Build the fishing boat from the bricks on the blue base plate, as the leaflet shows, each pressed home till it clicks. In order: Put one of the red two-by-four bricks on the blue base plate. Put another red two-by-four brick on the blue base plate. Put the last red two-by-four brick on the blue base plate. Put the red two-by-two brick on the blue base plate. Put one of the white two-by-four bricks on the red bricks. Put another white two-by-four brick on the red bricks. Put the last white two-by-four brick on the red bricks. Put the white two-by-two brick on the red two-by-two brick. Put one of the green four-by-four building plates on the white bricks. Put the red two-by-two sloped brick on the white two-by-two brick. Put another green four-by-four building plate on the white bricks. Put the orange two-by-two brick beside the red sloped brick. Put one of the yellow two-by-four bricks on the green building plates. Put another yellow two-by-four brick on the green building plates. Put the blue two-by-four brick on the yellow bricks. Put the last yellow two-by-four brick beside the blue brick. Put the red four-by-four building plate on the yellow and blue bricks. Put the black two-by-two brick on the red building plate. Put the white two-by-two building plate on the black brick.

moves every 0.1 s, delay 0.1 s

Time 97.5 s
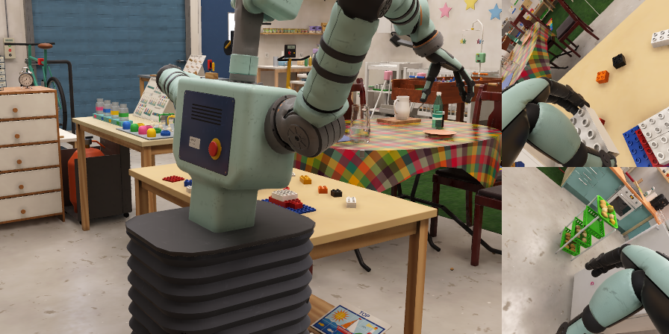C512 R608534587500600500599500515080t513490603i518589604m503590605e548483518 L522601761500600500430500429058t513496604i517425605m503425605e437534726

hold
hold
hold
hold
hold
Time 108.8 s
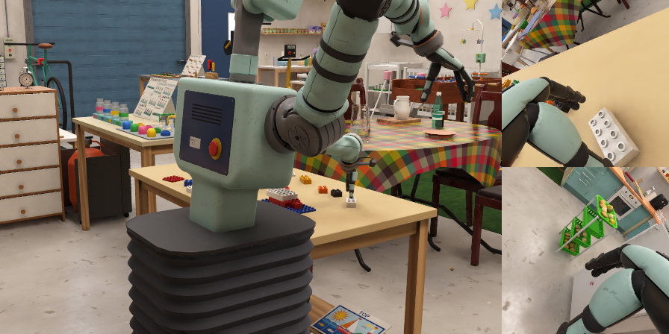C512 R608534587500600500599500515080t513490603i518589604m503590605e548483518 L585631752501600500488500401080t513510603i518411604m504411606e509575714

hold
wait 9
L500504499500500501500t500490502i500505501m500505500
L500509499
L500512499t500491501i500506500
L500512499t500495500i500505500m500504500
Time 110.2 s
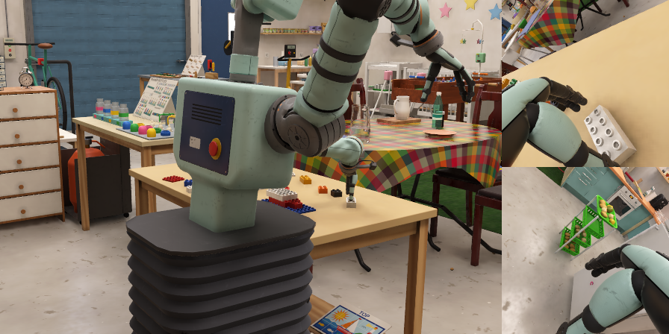C512 R608534587500600500599500515080t513490603i518589604m503590605e548483518 L586633752500600500488500401076t513504604i518415605m504414606e510575712

L499508499t500496500i500505500m500504500
L498503499t500495500i500506500m500504500
L498501500t500495500i500505500m500504500
L499500500t500495500i500505500m500504500
L499500499t499500500i500499500m500504500
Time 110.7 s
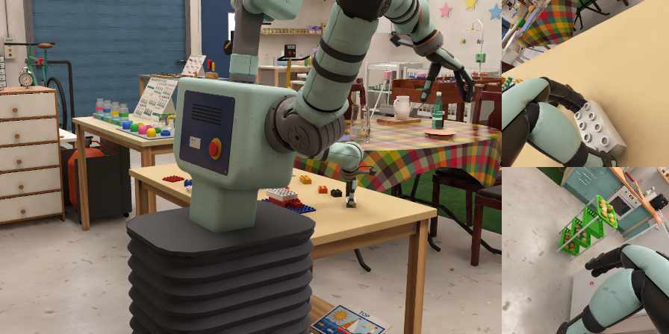C512 R608534587500600500599500515080t513490603i518589604m503590605e548483518 L586637751500600500487500401063t513497605i518423605m504420606e511577711

L499498499t500501500m500505500
L498486500500501500500m500505500
L496473500500503500500t500494500i500505500m500500499
L486468497500510500500t501485500i500510501m500501500
L473469495499516500500t501478499i500513500m500504500e456493530
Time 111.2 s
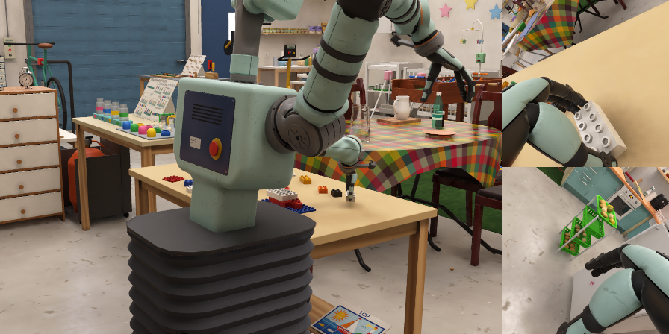C512 R608534587500600500599500515080t513490603i518589604m503590605e548483518 L585630751500600500483500401061t513497604i518424605m504423605e509575713

L464474494499518500500i500513500m500506500e449491529
L460480493499519500500t501480498i499515499m500507499e447490524
L459484493499519500500
L458487493499519501500
L458492492499519501500i500513500
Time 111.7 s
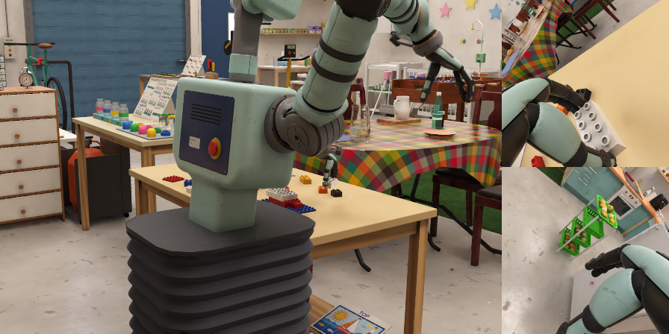C512 R608534587500600500599500515080t513490603i518589604m503590605e548483518 L565619748500600501450501413058t513495605i518425605m504424605e481571727

L458497489499519501500
L457501487499519500500
L458504487499519500500
L464507488499517500500
L471509490499514501500
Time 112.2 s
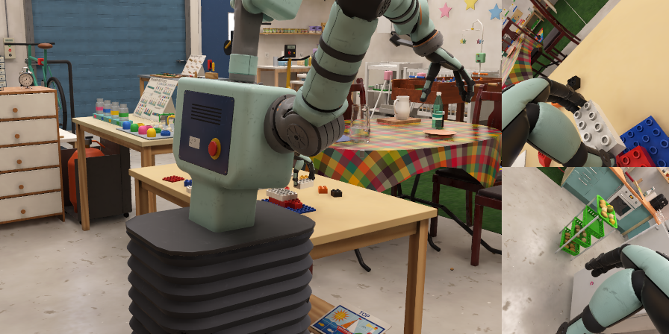C512 R608534587500600500599500515080t513490603i518589604m503590605e548483518 L542619741500600501423501436058t513495605i518424605m504424605e453561730

L483505495499508501500
L495501498499503500500
L499499499
hold
L499499499
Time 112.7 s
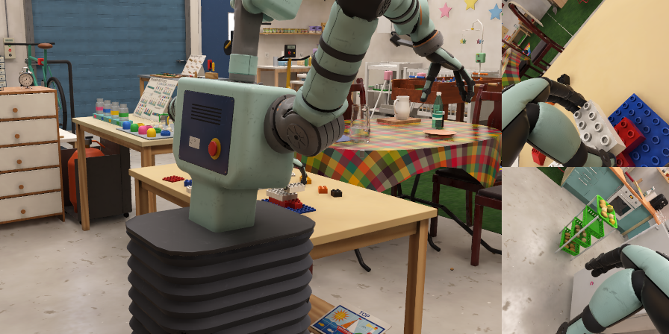C512 R608534587500600500599500515080t513490603i518589604m503590605e548483518 L536622740500600500417500444058t513495605i518424605m504424605e445557729

L498504500497500498500
L497508502495500496500
L497509502496500496500
L498510500
L499509499
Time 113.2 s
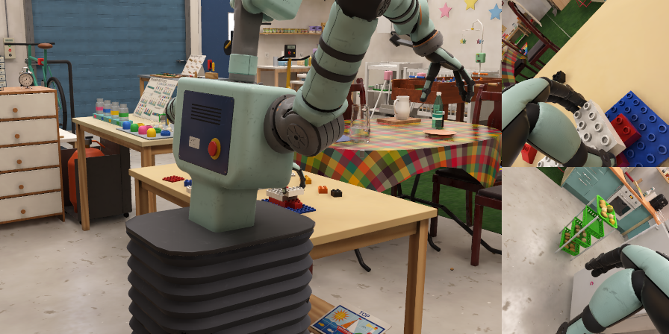C512 R608534587500600500599500515080t513490603i518589604m503590605e548483518 L535626740504600494417500444058t513495605i518424605m504424605e444558728

L499508500
L499506500
L499503500
hold
hold
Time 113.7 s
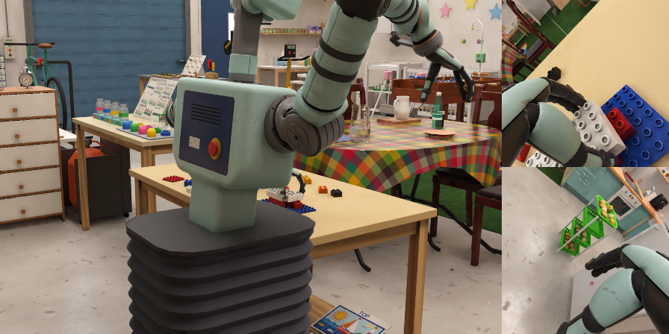C512 R608534587500600500599500515080t513490603i518589604m503590605e548483518 L535630741504600494417500444058t513495605i518424605m504424605e444561728

hold
L500498500
L500498500501500500500
hold
L499500499
L499501499
L500501499
